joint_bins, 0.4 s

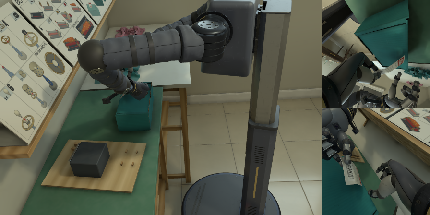R joints 46 41 -67 99 -110 25 165, 547 -38 164, 22 36 -91, 48 77 42, 40, tips 15 9 124, 15 84 126, 6 44 74, -10 41 66, -21 39 59. L joints 96 33 -140 109 30 12 -96, 445 6 174, 42 -90 -13, 56 14 82, 0, tips 15 -39 124, 17 -51 125, 6 -43 67, -10 -41 60, -22 -40 55. Torso joints 824. Base. Camera -120 1063 881, 32 -75 -58, -94 -33 -9

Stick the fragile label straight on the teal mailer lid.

90 87 168 129 74 160 140 108 128 128 128 128 128 128 128 128 128 128 128 128 128 128 128 96 131 142 121 123 118 113 0 128 128 128 128 128 128 128 128 128 128 128 128 128 128 128 129 128 128 128
